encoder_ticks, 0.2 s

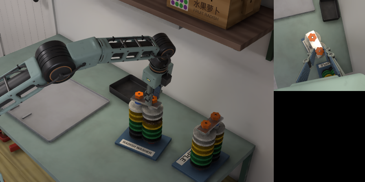R joints 31 56 24 51 -2 71 -111, 689 -167 238, 16 26 -95, 98 4 18, 34. Torso joints 424. Base. Camera -165 -939 1116, 57 57 -59, 71 -70 0
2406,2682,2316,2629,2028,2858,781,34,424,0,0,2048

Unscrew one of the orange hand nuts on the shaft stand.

2410,2688,2325,2622,2021,2864,734,49,424,0,0,2048
